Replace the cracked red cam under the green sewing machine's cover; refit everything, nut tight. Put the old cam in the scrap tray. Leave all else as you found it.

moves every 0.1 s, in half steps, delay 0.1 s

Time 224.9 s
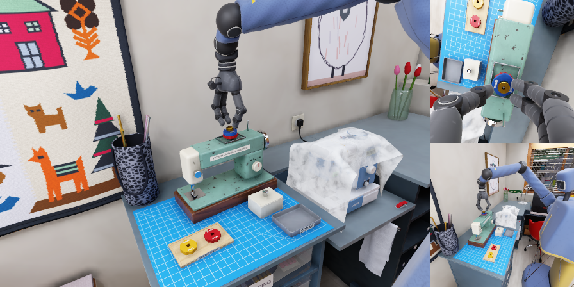C524 R509579475500600499438501578031t500473677i515526678m485526678e618479444

R498516496
R500512497
R500506497
hold
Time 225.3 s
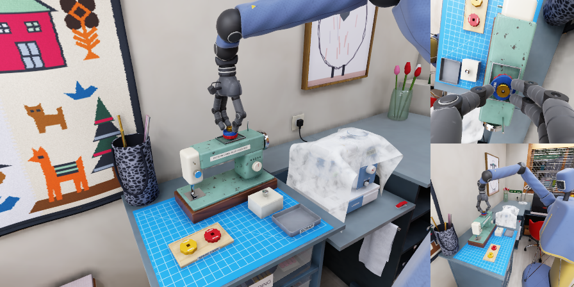C524 R508582475500600500438500578030t500473677i515526678m485525678e618481447

hold
R500500497m500501501
R500498497t500505500i500497501m500497501
Rt500506500i500496501m500496501
Rt500506500i500495500m500495500
Rt500506500i500494500m500494500
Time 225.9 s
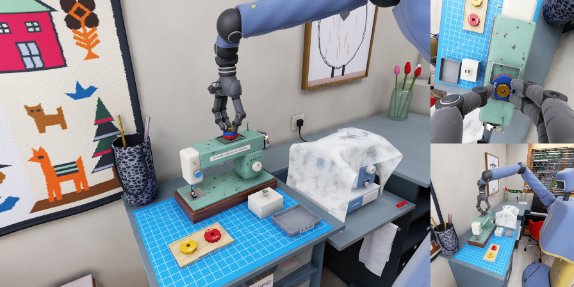C524 R508582475500600500438500578025t500476677i515524678m485524678e618481447

Rt500501500i500494500m500494500
Ri500495500m500495500
Ri500494500m500499500
Rt500506498i500497499m500497499
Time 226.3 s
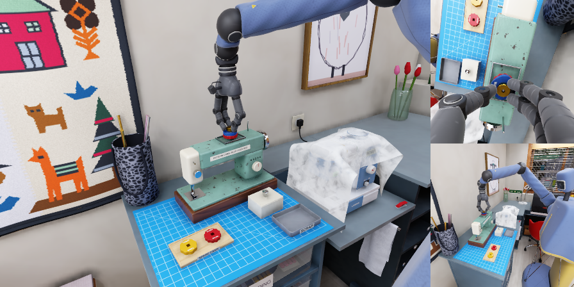C524 R509582475500600500438500578018t500478677i515518679m485519679e618481447

Rt500514495i500493497m500492497
Rt500520492i500489495m500488495
Rt500520492i500487495m500488495
Ri500487495
